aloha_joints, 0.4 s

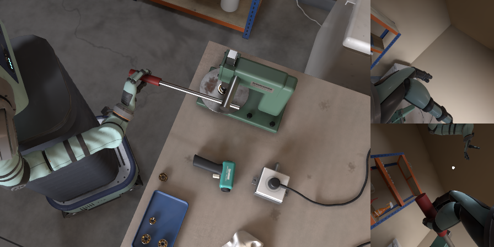R joints -20 -2 -11 103 135 -43 -127, 377 -78 171, 84 42 -33, 19 34 92, 12, tips 13 27 103, 18 50 105, 4 53 105. L joints 111 67 -42 126 -136 80 -37, 335 16 792, 30 -95 3, -95 -30 13, 81, tips 13 10 103, 18 -89 104, 3 -89 105. Torso joints 433. Camera 281 -597 1230, 13 30 -95, 92 -40 0
[1.942, 1.171, -0.739, 2.192, -2.378, 1.395, -0.648, 1.00, 0.013, 0.010, 0.103, 0.018, -0.089, 0.104, 0.003, -0.089, 0.105, -0.347, -0.031, -0.193, 1.790, 2.360, -0.758, -2.208, 0.15, 0.013, 0.027, 0.103, 0.018, 0.050, 0.105, 0.004, 0.053, 0.105, 0.433]

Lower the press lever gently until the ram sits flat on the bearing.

[1.946, 1.169, -0.741, 2.194, -2.381, 1.399, -0.645, 1.00, 0.013, 0.010, 0.103, 0.018, -0.089, 0.104, 0.003, -0.089, 0.105, -0.269, -0.024, -0.116, 1.533, 2.435, -0.922, -2.546, 0.00, 0.011, 0.039, 0.099, 0.017, 0.041, 0.102, 0.004, 0.046, 0.102, 0.433]
